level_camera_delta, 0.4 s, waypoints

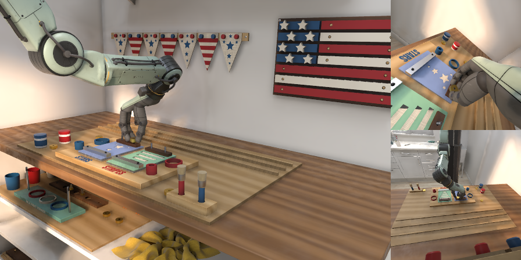R -198 312 1132, -3 100 1, -80 -3 59, 16, tips 19 39 148, 32 75 149, 8 74 149, -13 51 67. Base. Camera 380, 0 24 97, 100 -2 0

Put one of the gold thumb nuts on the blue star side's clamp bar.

R498500500501572500485t502513496i499495498m500494497r500499501 B500500500
